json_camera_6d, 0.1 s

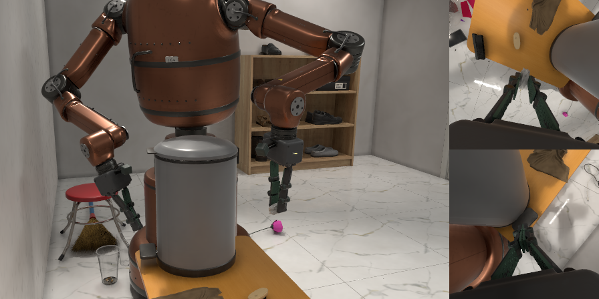R -269 227 1276, 42 90 11, -33 27 -90, 0. L 140 138 1100, -3 94 34, -50 -31 81, 21. Camera 918, 1 -98 -21
{"right": {"position": [-0.269, 0.227, 1.276], "rotation": [0.842, -0.346, -0.415, -0.334, 0.271, -0.903], "gripper": 0.000}, "left": {"position": [0.140, 0.138, 1.100], "rotation": [-0.865, 0.149, -0.479, -0.501, -0.312, 0.807], "gripper": 0.021}}

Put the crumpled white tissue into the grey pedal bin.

{"right": {"position": [-0.269, 0.227, 1.276], "rotation": [0.842, -0.346, -0.415, -0.334, 0.271, -0.903], "gripper": 0.001}, "left": {"position": [0.109, 0.073, 1.085], "rotation": [-0.781, 0.282, -0.557, -0.624, -0.335, 0.706], "gripper": 0.000}}
